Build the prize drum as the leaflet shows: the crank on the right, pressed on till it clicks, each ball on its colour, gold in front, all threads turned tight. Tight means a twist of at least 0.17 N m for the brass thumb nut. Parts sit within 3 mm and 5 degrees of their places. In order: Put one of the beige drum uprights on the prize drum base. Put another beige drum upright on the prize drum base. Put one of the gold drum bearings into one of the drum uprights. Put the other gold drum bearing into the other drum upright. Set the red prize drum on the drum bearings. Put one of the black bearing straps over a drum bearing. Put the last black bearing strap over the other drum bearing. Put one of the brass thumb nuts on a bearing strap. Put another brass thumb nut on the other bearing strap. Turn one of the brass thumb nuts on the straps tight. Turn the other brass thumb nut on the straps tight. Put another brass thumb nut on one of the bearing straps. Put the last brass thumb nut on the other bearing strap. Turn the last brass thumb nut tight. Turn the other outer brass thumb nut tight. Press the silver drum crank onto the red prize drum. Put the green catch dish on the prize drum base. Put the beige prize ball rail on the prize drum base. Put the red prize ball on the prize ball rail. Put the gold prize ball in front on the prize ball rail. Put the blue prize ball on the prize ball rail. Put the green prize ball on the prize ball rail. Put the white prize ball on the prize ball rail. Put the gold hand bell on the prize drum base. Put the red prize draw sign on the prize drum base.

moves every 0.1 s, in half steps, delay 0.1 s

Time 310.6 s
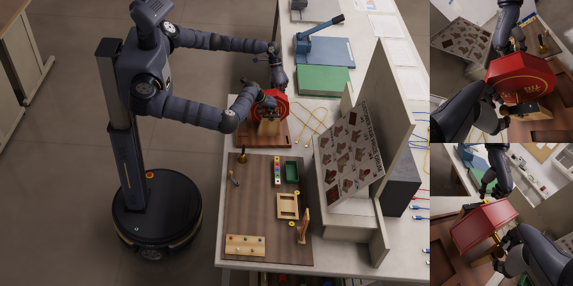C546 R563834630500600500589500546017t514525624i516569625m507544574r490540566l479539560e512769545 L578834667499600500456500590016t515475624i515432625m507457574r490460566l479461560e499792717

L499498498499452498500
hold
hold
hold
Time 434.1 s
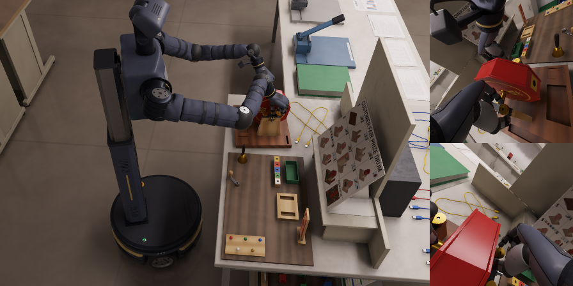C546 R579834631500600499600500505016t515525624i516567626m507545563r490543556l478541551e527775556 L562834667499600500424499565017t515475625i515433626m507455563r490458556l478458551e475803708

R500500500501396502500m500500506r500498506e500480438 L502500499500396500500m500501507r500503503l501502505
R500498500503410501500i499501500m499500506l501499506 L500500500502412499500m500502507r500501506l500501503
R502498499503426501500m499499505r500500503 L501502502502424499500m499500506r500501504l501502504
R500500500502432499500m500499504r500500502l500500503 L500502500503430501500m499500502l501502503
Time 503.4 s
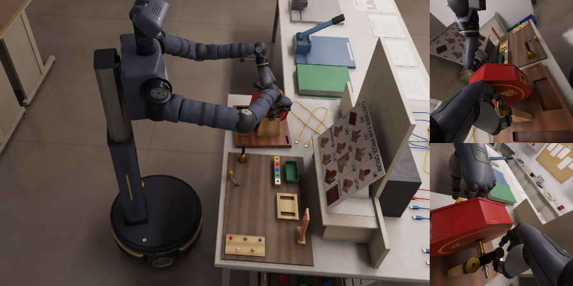C546 R579834631500600500571500570017t514524624i516569625m506543574r490541566l478539560e528766543 L562834667499600500463500593016t519476624i515433625m507456569r490459560l478460555e481799705

Lt497500500r500500502l501501502
Lm499500502l500500502
Lm499499502r500500502
R500496500 L500496500r500500502
R499488498 L501488502r500500502
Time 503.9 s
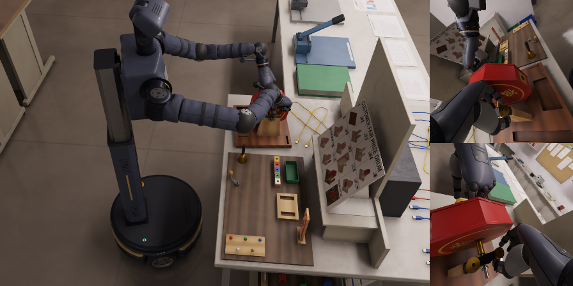C546 R579834631500600500571500570017t514524624i516569625m506543574r490541566l478539560e528766543 L562834667499600500463500593017t515476624i515431625m506457573r490460564l479461559e481799705

R500474496 L500476504
R500456489e501472485 L499458509
R499448485e503464484 L500448513
R499456485 L499454515
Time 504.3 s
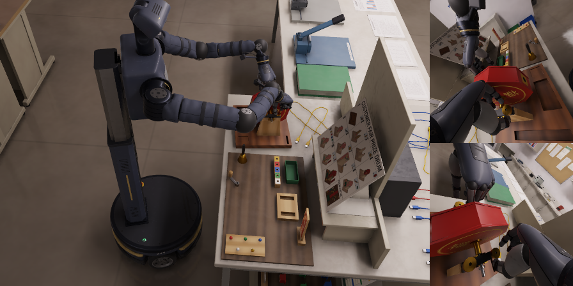C546 R579829629500600500571500570017t514524624i516569625m506543574r490541566l478539560e528763541 L562829668499600500463500593017t515476624i515431625m506456574r490460565l479461559e482797706

R498470488 L500470511
R500484496 L502484506
hold
R500500500
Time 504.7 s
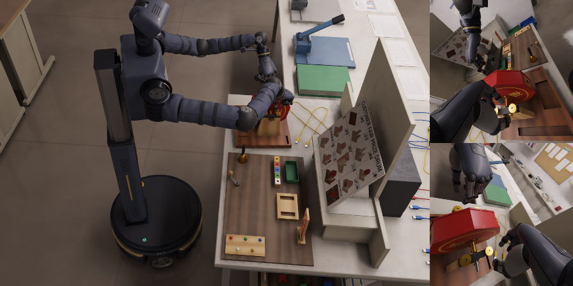C546 R579822627500600500572500570017t514524624i516569625m506543574r490541566l478539560e528759538 L562822670500600500463500593017t515476624i515431625m506456574r490460565l479461559e483795707

hold
Rt501499501i499501501m500500501
Rt500493502i500509502m499501508
Rt500481502i500521502m498510530
Rt500471500i504528500m499537547
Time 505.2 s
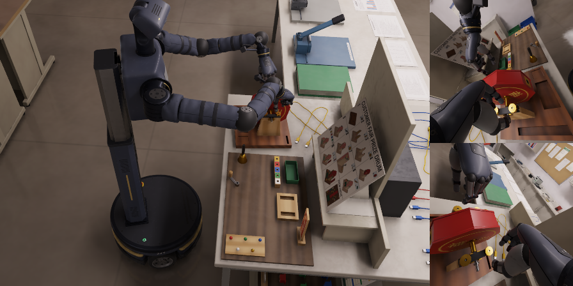C546 R579822627500600500571500570024t515520625i515575627m506543579r490541566l478539560e528759538 L563822670499600500463500593017t515476624i515431625m506456574r490460565l479461559e483795707

Rt501471497i507526497m499551541
Ri507516497m502551520
Ri505507498m502531503
Rt500497499m501515499
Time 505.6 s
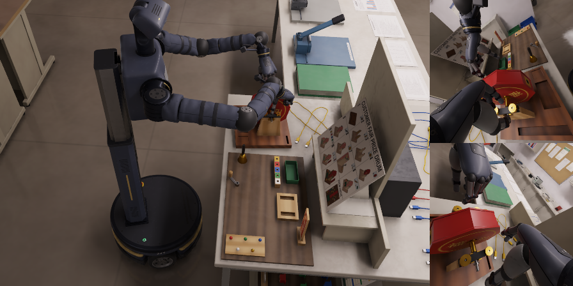C546 R579822627500600500571501570096t515490623i522604625m506597626r490541566l478539560e528759538 L563822670499600500463500593017t515476624i515431625m506456574r490460565l479461559e483795707

hold
hold
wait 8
R495502493500494500500t500506501i500495501m500497500
R492504484500488500500t500516501i500487501m500489500
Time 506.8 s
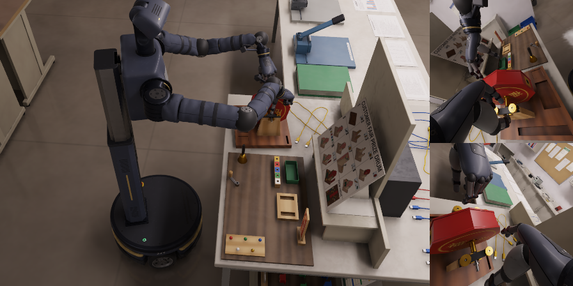C546 R579822627500600500571500570096t515488623i524606624m506606625r490541566l478539560e528759538 L563822670499600500463500593017t515476624i515431625m506456574r490460565l479461559e483795707

R486506473500480500500t500516501i500486501m500488500
R478508463500470500500t500513500i500489500m500488500
R476512458500466500500t500513500i500489500m500488500
R474512454500464500500t500515500i500489500m500488500
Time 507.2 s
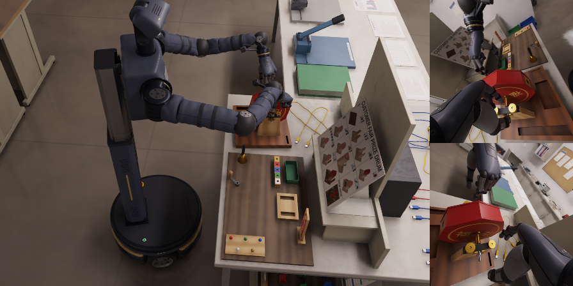C546 R576823622500600499560500580073t515505624i524591626m506594625r490541566l478539560e527760531 L563822670499600500463500593017t515476624i515431625m506456574r490460565l479461559e483795707

R473512455501464502500t500515500i500489500m500488500
R473512455501464502500t500511500i500488500m500488500
R474512454500462500500t500502500i500490500m500488500
R474514454500462500500t500501500i500494500m500495500
